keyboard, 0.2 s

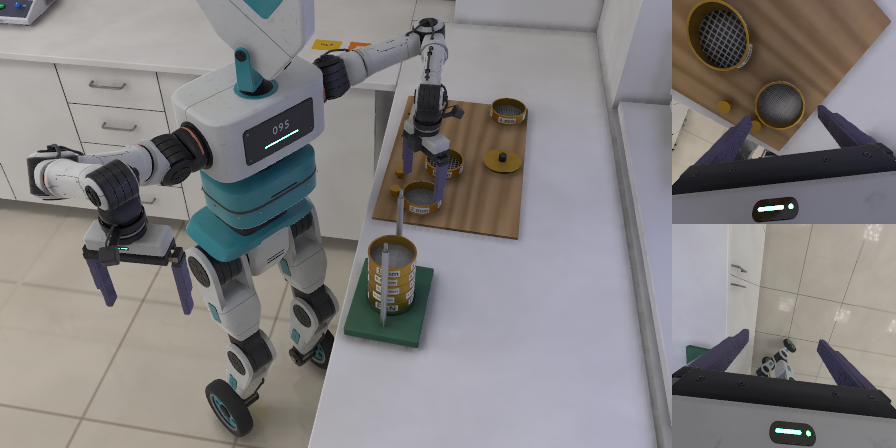R -345 912 798, 0 100 0, -99 0 15, 128. L 195 1175 1420, -1 100 -1, 51 0 -86, 123. Base. Camera 1265, -2 68 73, 100 3 0

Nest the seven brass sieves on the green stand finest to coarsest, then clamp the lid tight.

L> f13 w9
